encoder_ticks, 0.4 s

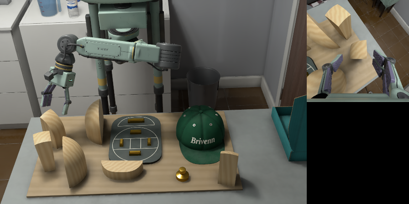R joints -37 108 65 129 84 82 -66, 589 -251 964, 37 -29 -88, -54 -84 5, 82. Torso joints 578. Base. Camera 1820 138 1898, -80 -1 -60, 1 100 -4
1626,3281,2792,3513,3006,2978,1300,82,578,0,0,2048

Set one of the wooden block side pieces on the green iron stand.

1649,3253,2878,3513,3087,2931,1288,82,578,0,0,2048
